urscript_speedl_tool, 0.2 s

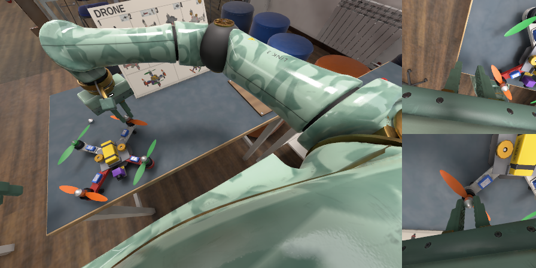R -247 351 268, 0 100 0, -68 0 -73, 17. L -422 314 29, 0 100 1, 85 0 53, 26. Base. Head -29 60. Camera 435, 0 87 50, 100 0 0

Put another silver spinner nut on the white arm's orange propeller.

speedl(in_tool([0.003, -0.001, 0.000, 0.00, -0.01, 2.08]), a=5) # right
rq_move(230) # right
speedl(in_tool([0.000, 0.000, 0.000, 0.00, 0.00, 0.00]), a=5) # left
rq_move(195) # left
set_base([0.000, 0.000, 0.00])
set_head([0.00, 0.00])
